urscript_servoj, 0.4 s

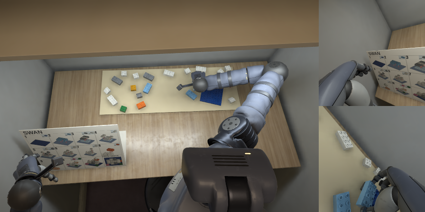R joints 37 87 -72 123 -153 76 -86, 369 -483 68, -16 -18 -97, 74 -68 0, 39, tips 16 11 125, 16 83 126, 6 46 62, -10 42 56, -22 42 50. L joints 61 64 -34 119 66 -94 41, 503 313 340, 0 0 -100, -100 0 0, 96, tips 15 12 123, 21 -106 124, 4 -106 125, -13 -107 122, -28 -104 102. Torso joints 736. Camera 167 85 1098, 24 -29 -93, -74 -68 2
servoj([0.6451, 1.5149, -1.2597, 2.1449, -2.6695, 1.3285, -1.5045]) # right
rq_move(153) # right
set_thumb([0.016, 0.011, 0.125]) # right
set_index([0.016, 0.083, 0.126]) # right
set_middle([0.006, 0.046, 0.062]) # right
set_ring([-0.010, 0.042, 0.056]) # right
set_little([-0.022, 0.042, 0.050]) # right
servoj([1.0563, 1.1257, -0.5996, 2.0826, 1.1462, -1.6445, 0.7153]) # left
rq_move(0) # left
set_thumb([0.015, 0.012, 0.123]) # left
set_index([0.021, -0.106, 0.124]) # left
set_middle([0.004, -0.106, 0.125]) # left
set_ring([-0.013, -0.107, 0.122]) # left
set_little([-0.028, -0.104, 0.102]) # left
set_torso([0.736])

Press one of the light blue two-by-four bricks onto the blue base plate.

servoj([0.5527, 1.7176, -1.3329, 2.1739, -2.6416, 1.2265, -1.2699]) # right
rq_move(193) # right
set_thumb([0.019, 0.043, 0.119]) # right
set_index([0.018, 0.052, 0.120]) # right
set_ring([-0.010, 0.042, 0.057]) # right
servoj([1.0567, 1.1247, -0.6002, 2.0817, 1.1451, -1.6446, 0.7149]) # left
